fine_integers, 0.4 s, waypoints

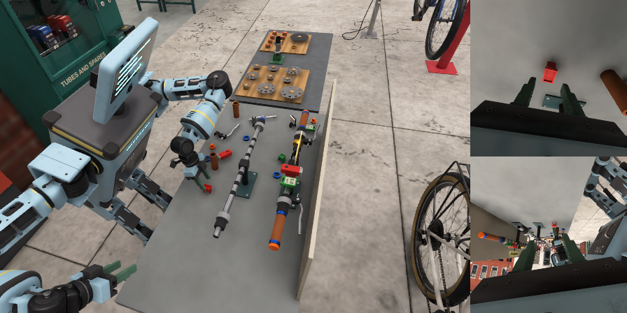R 358 -431 229, 17 78 -60, -97 1 -25, 52. L 396 29 70, 32 -1 -95, 0 100 -1, 50. Base. Camera 798 -620 987, -25 65 -72, 95 30 -6
35756,-43146,22916,-16928,15186,5672,5192,39616,2889,6950,-29,28183,-82,4999,0,0,0

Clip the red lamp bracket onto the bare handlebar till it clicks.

35749,-43166,22911,-16930,15186,5672,5191,39615,2880,6528,-31,28865,-74,4999,-1,4,0
